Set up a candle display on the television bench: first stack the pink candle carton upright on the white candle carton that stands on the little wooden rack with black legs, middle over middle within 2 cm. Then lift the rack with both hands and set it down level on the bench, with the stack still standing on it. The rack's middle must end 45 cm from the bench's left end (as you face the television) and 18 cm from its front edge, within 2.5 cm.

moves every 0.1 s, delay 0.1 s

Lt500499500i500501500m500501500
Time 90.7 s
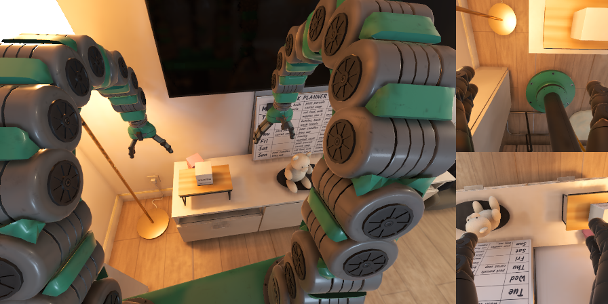C548 R545636393500600500401500488126t500425646i512574647m488574647e548526344 L423646381500600500599500512126t500575645i512426647m488426647e432536332

L501503501t500496500i500503500m500503500
L503506504500499500500t500492503i500507502m500507502
L507512510501497501500t500498500i500502500m500502500
L511518517503496501500t500494501i500504501m500504501
L515525524504495501500t500484503i500512503m500512503
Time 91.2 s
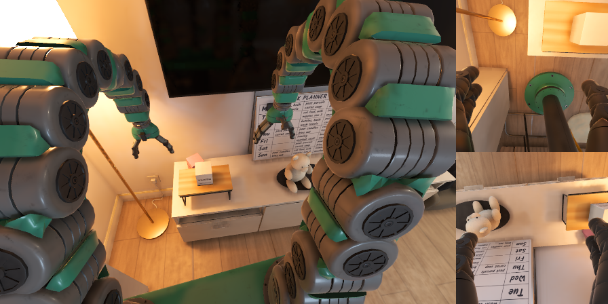C548 R545636393500600500401500488126t500425646i512574647m488574647e548526344 L425649384499600501599501515122t500570647i512431647m488431647e433538334

L517531530505494502500t500499500i500501500m500501500
L519535533505493502500t500492502i500508502m500508502
L520535534505492502500t500510497i500494498m500494498
L520535533506492502500i500495498m500495498
L520536533506493501500t500508497
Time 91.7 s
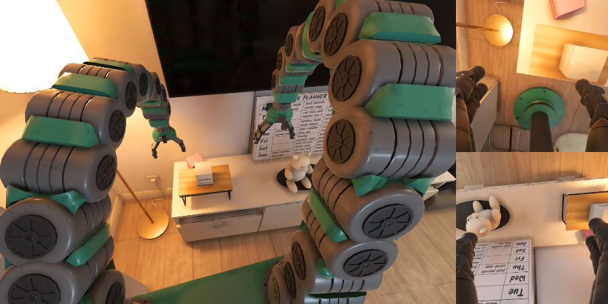C548 R545636393500600500401500488126t500425646i512574647m488574647e548526344 L433664399496600506597503526108t500562648i512437649m488437649e442553347

L520535534507493501500
L519536534507493502500
L518536533506492502500
L517538533506492502500
L515539532507493502500
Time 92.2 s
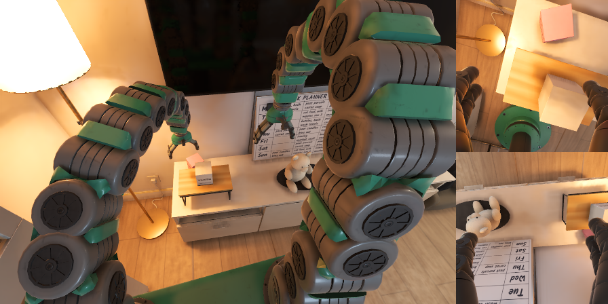C548 R545636393500600500401500488126t500425646i512574647m488574647e548526344 L444686419490598514591504541122t500570645i512431647m488431647e451573360

L514540532507493501500
L511541530506493501500
L508541530506493501500
L504544529507492501500
L501545528507492502500
